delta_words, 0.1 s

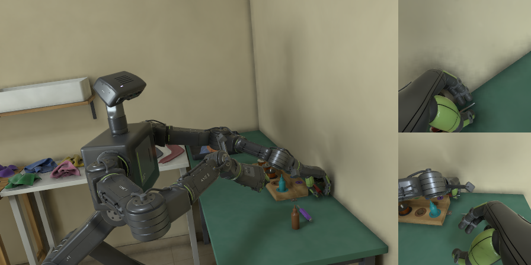R 119 513 1042, 3 77 63, 100 0 -5, 35, tips 15 22 124, 24 72 126, 6 71 125, -10 40 66, -22 39 60. L 394 644 1160, 28 96 2, -96 28 -9, 14, tips 15 -33 124, 24 -62 125, 6 -62 125, -10 -40 66, -22 -39 59. Base. Camera 663, -4 29 96, 99 12 0

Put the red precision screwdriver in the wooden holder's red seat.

R right 0 tipaway 0 open 1t500500500i500501500m500501500l501500499 L right 0 tipaway 0 open 2t500502500i500500500m501500500r500499500l500500500 B500500500
